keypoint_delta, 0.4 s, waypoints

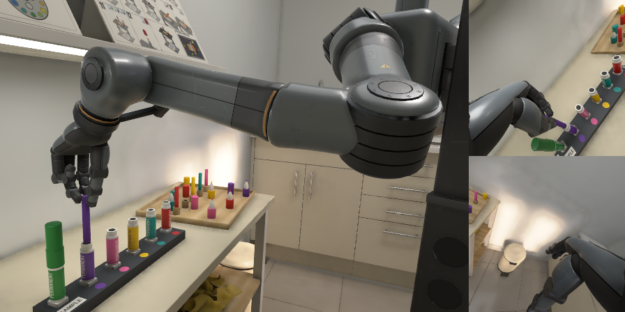R 446 76 1306, 0 100 0, -70 0 71, 96, tips 17 -13 122, 29 106 123, 6 107 125, -18 107 121. L -241 179 537, -1 100 -6, 80 -3 -59, 2, tips 20 -35 124, 24 -53 121, 6 -54 120, -13 -40 67. Base. Camera 358, 1 18 98, 100 -4 0

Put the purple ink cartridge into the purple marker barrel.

R500500500 L500506499496501504504501498t501491497i500505498m500504498r500500500 B500500500
